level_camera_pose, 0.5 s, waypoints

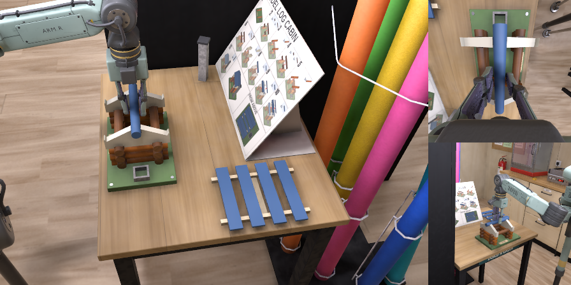R -171 636 717, 0 100 -1, -98 0 -18, 27. Base. Camera 773, 2 73 69, 100 -3 0
R457659429500600499402500482027 B500500500

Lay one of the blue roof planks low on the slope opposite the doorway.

R458655429500600500402500482027
